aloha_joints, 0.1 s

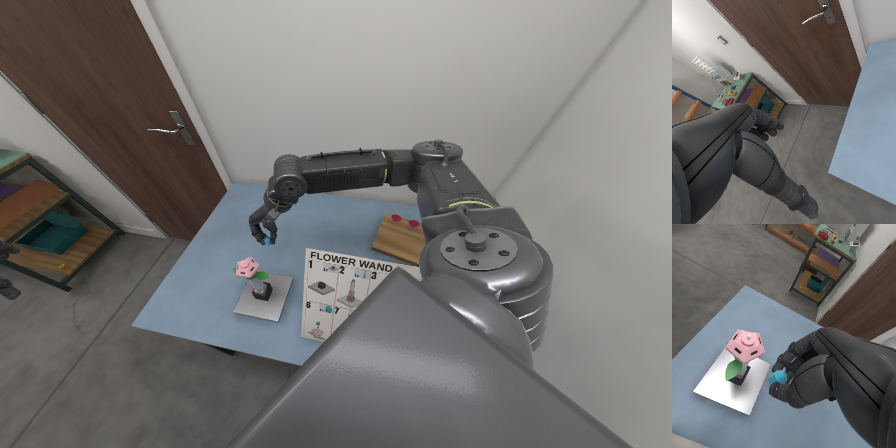R joints 60 59 -72 115 71 -60 32, 464 -159 262, -26 13 -96, 87 47 -17, 8, tips 12 30 104, 21 52 105, 4 49 105, -9 36 47, -18 35 43. L joints 114 49 -110 105 73 -64 62, 575 197 425, 0 0 -100, -100 0 0, 81, tips 13 10 103, 18 -89 104, 3 -90 105, -11 -90 102, -24 -88 86. Torso joints 838. Base. Head -44 51. Camera 108 -53 742, 44 -44 -78, -70 -72 0
[1.997, 0.855, -1.918, 1.835, 1.272, -1.126, 1.074, 1.00, 0.013, 0.010, 0.103, 0.018, -0.089, 0.104, 0.003, -0.090, 0.105, -0.011, -0.090, 0.102, -0.024, -0.088, 0.086, 1.055, 1.023, -1.252, 2.013, 1.239, -1.043, 0.558, 0.10, 0.012, 0.030, 0.104, 0.021, 0.052, 0.105, 0.004, 0.049, 0.105, -0.009, 0.036, 0.047, -0.018, 0.035, 0.043, 0.838, 0.000, 0.000, 0.000, -0.774, 0.897]

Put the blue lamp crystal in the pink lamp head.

[1.997, 0.856, -1.918, 1.836, 1.271, -1.125, 1.075, 1.00, 0.013, 0.010, 0.103, 0.018, -0.089, 0.104, 0.003, -0.090, 0.105, -0.011, -0.090, 0.102, -0.024, -0.088, 0.086, 1.083, 0.902, -1.265, 1.997, 1.229, -1.003, 0.308, 0.00, 0.014, 0.041, 0.100, 0.019, 0.045, 0.103, 0.004, 0.043, 0.102, -0.009, 0.036, 0.047, -0.018, 0.036, 0.043, 0.838, 0.000, 0.000, 0.000, -0.774, 0.897]
